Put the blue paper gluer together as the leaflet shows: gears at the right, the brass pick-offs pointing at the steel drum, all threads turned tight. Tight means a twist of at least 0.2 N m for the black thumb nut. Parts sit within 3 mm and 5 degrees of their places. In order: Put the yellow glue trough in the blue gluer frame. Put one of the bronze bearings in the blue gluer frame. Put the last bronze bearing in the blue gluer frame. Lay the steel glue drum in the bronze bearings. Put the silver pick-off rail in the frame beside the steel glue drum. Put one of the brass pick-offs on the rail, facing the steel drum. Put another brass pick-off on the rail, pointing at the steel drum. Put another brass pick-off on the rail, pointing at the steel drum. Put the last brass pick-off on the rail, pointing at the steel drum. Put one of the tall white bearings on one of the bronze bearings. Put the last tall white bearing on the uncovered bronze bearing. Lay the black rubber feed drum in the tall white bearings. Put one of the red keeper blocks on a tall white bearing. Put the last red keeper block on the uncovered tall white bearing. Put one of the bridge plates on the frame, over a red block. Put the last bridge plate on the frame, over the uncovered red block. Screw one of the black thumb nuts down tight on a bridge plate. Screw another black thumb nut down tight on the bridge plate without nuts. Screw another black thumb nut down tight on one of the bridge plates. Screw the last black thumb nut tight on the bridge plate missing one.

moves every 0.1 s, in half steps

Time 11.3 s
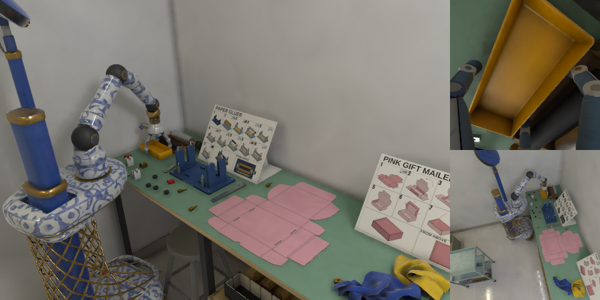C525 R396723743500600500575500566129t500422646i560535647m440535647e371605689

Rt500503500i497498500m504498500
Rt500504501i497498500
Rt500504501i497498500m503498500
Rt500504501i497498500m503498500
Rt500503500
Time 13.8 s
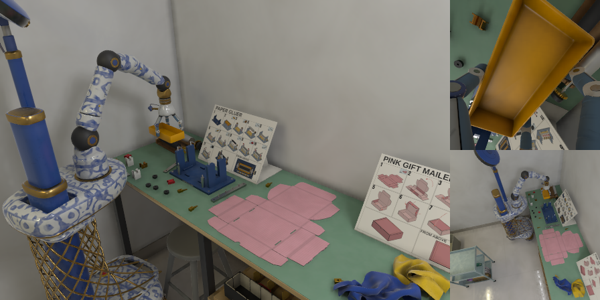C525 R420686714500600501574499567115t500433647i556534647m445535646e373584661

R587468400
R589486397
R591496393
R594498393498498499500
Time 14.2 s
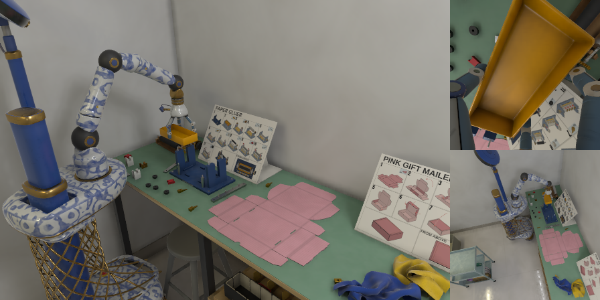C525 R439682692500600501574500567115t500433647i555534647m445534646e378583653

R591500393
R590502395
R578510408
R561520428
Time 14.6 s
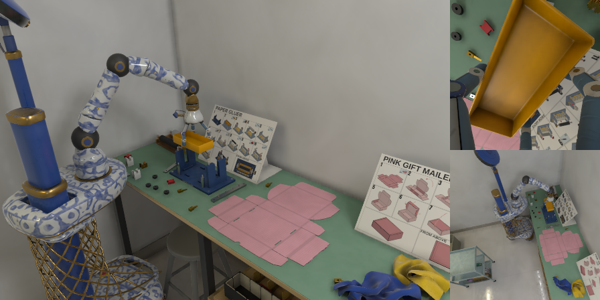C525 R458683670500600500573500568115t500433647i555534647m445534646e388586647

R538528454
R518528478
R505518494
hold
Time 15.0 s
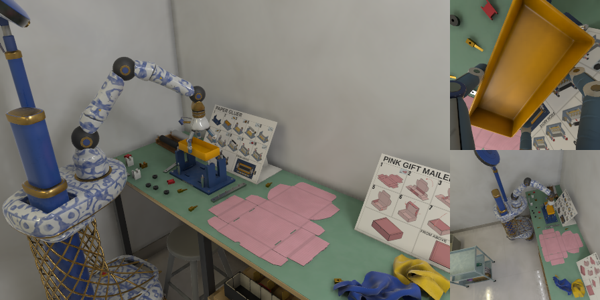C525 R463688663500600500573500568115t500433647i555534647m445534646e393589646

R499500502
hold
hold
hold
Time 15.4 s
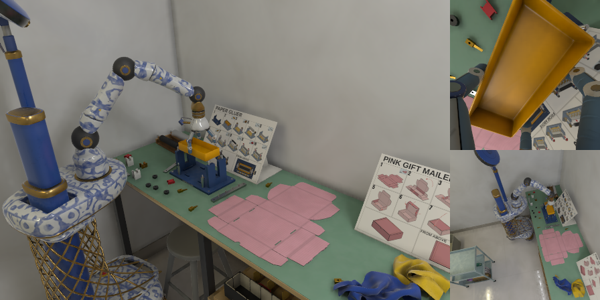C525 R463688664500600500573500568115t500433647i555534647m445534646e393589646

R500502500
R502508501
R502530501
R500552500
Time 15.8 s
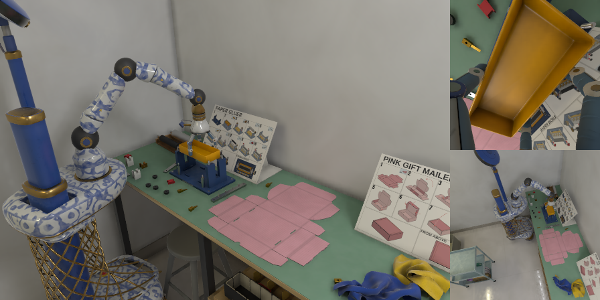C525 R463693664500600500573500568115t500433647i555534647m445534646e394590646

R498562499
R500562500
R498562499
R498564499
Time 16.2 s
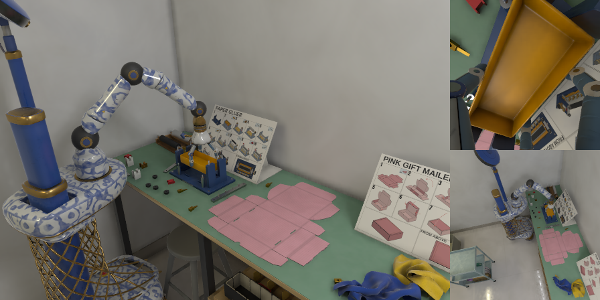C525 R463707664500600500573500568115t500433647i555534647m445534646e400595648

R500562500
R500558500
R498542499
R498524499
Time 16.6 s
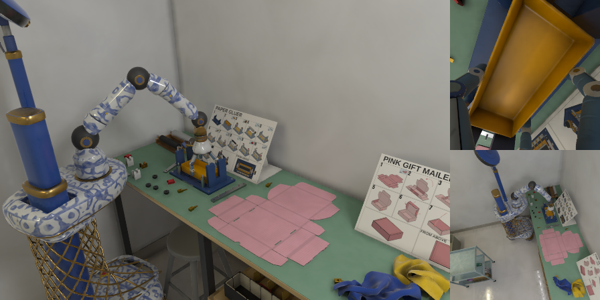C525 R463718664500600500573500568115t500433647i555534647m445534646e405601650

R500512500
R500508500
hold
hold
hold
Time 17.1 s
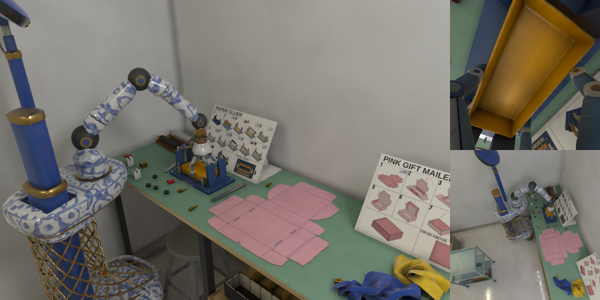C525 R463720664500600500573500568116t500432647i555534646m445535646e405602650

R500500500t500504500i500498500m500498501
Rt500501500i500499500m500499500
Rt500499500i501500500m499500500
Ri501500500m499500500
Rt500499500i502501500m498501500
Rt500498500i503501500m497501500
Rt500495500i507503500m492503500
Rt500491500i511504500m489504500
Rt500493500
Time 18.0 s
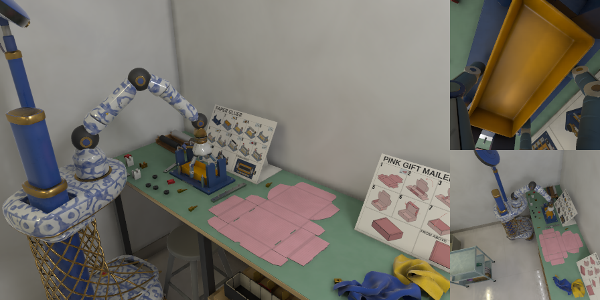C525 R463720664500600500573500568128t500427647i560537647m439537646e405602650

Rt500497500m495501500
Ri501500500
hold
R500498500
R500492500
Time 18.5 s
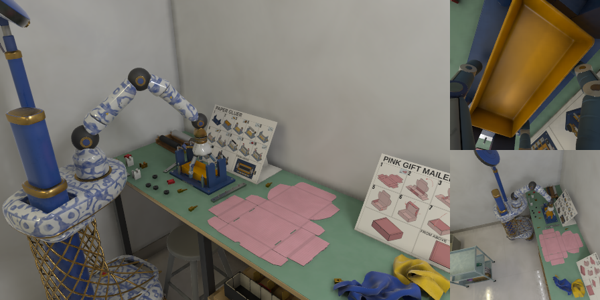C525 R463720664500600500573500568141t500422647i568539646m432539646e405602650

R500486500
R498476499
R498470499
R500472500
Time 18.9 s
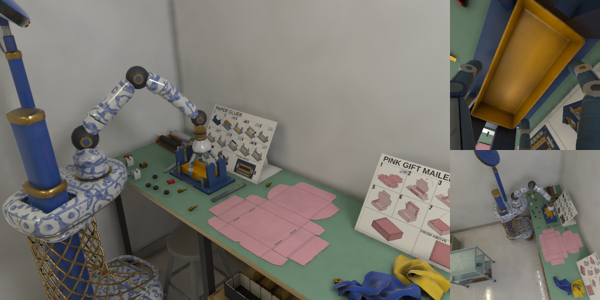C525 R463715664500600500573500568141t500422647i568539646m432539646e403599649

R500480500
hold
hold
hold
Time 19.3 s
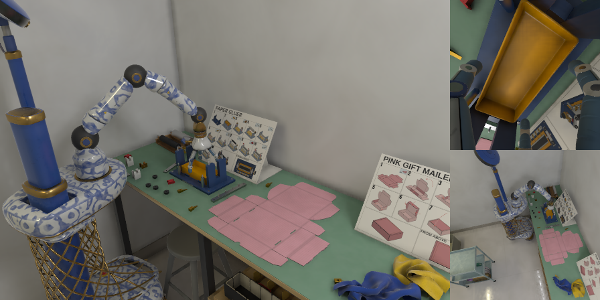C525 R463713663500600500573500568141t500422647i568539646m432539646e402598649

R502488501t500505499i495497500m506496500
R500474500t500511499i490494500m511494500
R497452500502498501500t500511500i490494500m511494500
R495430504502496501500t500509500i490494500m511494500
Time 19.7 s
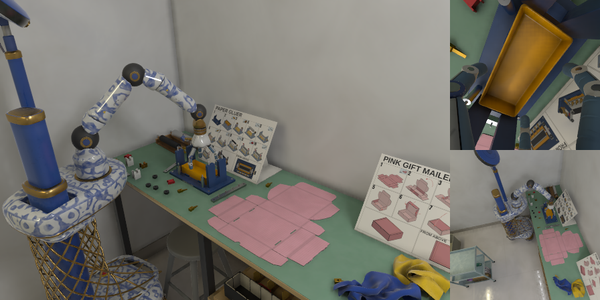C525 R463707664500600500573500568120t500432646i559534647m442534646e400596648

R488412506500492500500t500506500i490494500m511493500
R476408510500488500500t500505500i490494500m511493500
R454424519499476502500t500505500i490494500m511494500
R430448529499464502500t500507500i490494500m511494500
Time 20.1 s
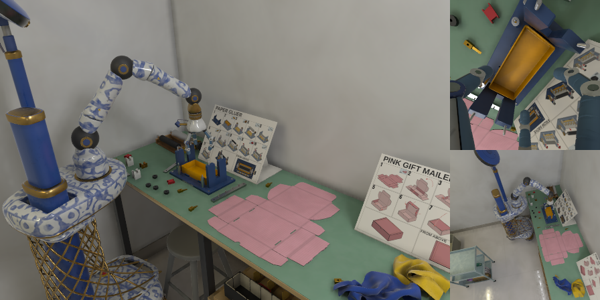C525 R459690665501600501568499573099t500438647i549528647m453527646e390587645

R408472540499452502500t500508500i490494500m511494500
R394490545499446502500t500509500i490494500m510494500
R390500547500442503500t500509500i490494500m510494500
R389504546500442503500t500509500i490494500m510494500
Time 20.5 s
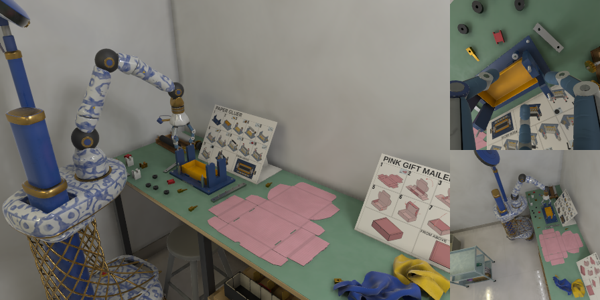C525 R439685674501600500537500593074t500448647i537521647m465520646e376579643

R390512547500444503500t500511500i489494500m510494500
R394524545499444502500t500512500i491495500m504498500
R398540543499446502500t500512500i495497500m504498500
R401552542502448501500t500512500i497498500
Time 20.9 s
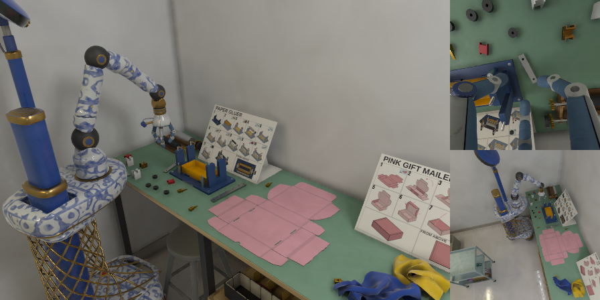C525 R413691685501600500491501600048t500463647i525515647m474515646e367576644

R403558539502450501500t500503499i495497498m505497498
R403560539500450503500t500511496i484491493m517490493
R406562538500452503500t500503500i501500500m500500501
R410562536502454501500t500508499i493496498m506496498
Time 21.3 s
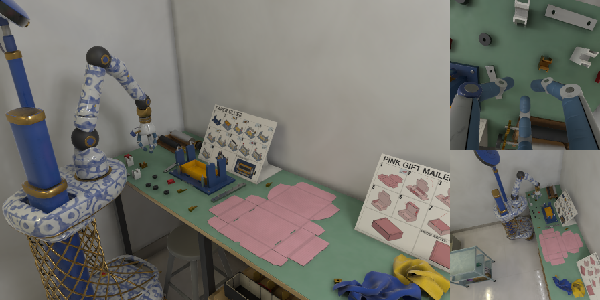C525 R395702693500600500459500591027t500473645i516509643m484509643e367578651

R427560529502462501500t500498502i508505503m491505503
R448556521500472500500
R472544512500486500500i507504502
R489530505502494501500m497502501
